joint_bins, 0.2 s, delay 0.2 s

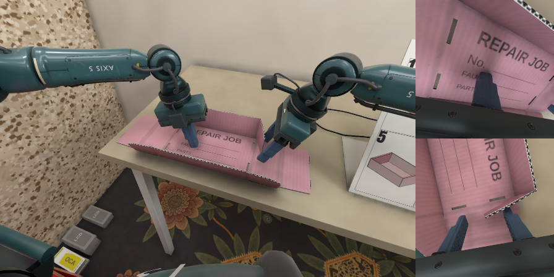R joints 97 27 -95 95 -76 66 -23, 470 -7 37, 2 38 -93, 100 -3 0, 61. L joints 99 50 -100 104 -76 73 -118, 455 172 15, 0 -26 -97, 18 -95 25, 0. Torso joints 256. Base. Head 17 42. Camera 107 24 370, 71 22 -67, 30 -95 0

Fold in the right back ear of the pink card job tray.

123 115 131 107 131 127 118 140 128 128 128 128 128 128 128 1 128 128 128 128 128 128
